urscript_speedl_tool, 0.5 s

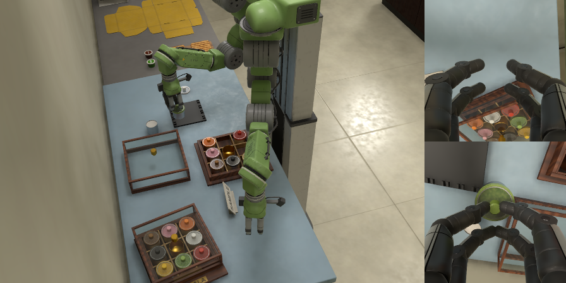R -245 1254 1496, -1 100 1, 44 2 -90, 9, tips 19 -12 145, 18 12 146, -18 4 143, -18 -5 143. L 53 1251 882, 0 100 0, -11 0 -99, 28, tips 19 22 147, 18 -22 147, -18 -21 147, -18 21 147. Base. Camera 1408, -5 70 71, 100 7 0

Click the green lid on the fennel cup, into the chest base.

speedl(in_tool([0.136, 0.193, -0.002, 0.00, 0.00, 0.00]), a=5) # right
rq_move(255) # right
set_thumb([0.000, 0.000, 0.000]) # right
set_index([0.000, 0.000, 0.000]) # right
set_middle([0.000, 0.000, 0.000]) # right
set_ring([0.000, 0.000, 0.000]) # right
speedl(in_tool([0.000, 0.000, 0.000, 0.00, 0.00, 0.00]), a=5) # left
rq_move(199) # left
set_thumb([0.000, 0.000, 0.000]) # left
set_index([0.000, 0.000, 0.000]) # left
set_middle([0.000, 0.000, 0.000]) # left
set_ring([0.000, 0.000, 0.000]) # left
set_base([0.000, 0.000, 0.000])
